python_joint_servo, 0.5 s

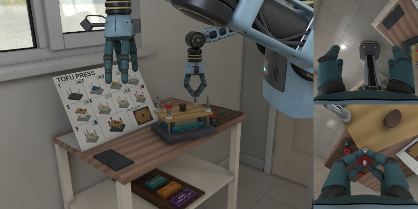R joints 56 110 -68 126 -87 75 -166, 308 -440 148, 0 0 -100, 100 7 0, 4, tips 19 -11 132, 19 9 130, -19 9 131, -19 -12 131. L joints 118 24 -98 80 -65 98 -34, 493 87 348, 0 0 -100, 0 -100 0, 112, tips 19 66 131, 19 -66 131, -19 -66 131, -19 66 131. Torso joints 689. Base. Camera 334 778 489, 11 -95 -31, -99 -10 -3
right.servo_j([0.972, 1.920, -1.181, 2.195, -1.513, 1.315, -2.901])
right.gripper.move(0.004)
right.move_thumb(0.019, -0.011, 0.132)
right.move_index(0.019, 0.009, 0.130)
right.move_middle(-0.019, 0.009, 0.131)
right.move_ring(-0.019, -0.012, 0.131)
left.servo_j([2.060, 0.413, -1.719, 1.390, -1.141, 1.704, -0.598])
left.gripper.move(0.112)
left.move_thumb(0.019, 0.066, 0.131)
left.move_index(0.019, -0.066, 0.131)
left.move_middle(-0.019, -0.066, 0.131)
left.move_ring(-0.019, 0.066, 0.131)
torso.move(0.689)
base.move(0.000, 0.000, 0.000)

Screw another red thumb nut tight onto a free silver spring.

right.servo_j([0.969, 1.885, -1.166, 2.156, -1.518, 1.329, -2.905])
right.gripper.move(0.000)
right.move_thumb(0.018, -0.005, 0.129)
right.move_index(0.019, 0.006, 0.129)
right.move_middle(-0.019, 0.006, 0.130)
right.move_ring(-0.019, -0.005, 0.128)
left.servo_j([2.058, 0.411, -1.720, 1.385, -1.142, 1.705, -0.601])
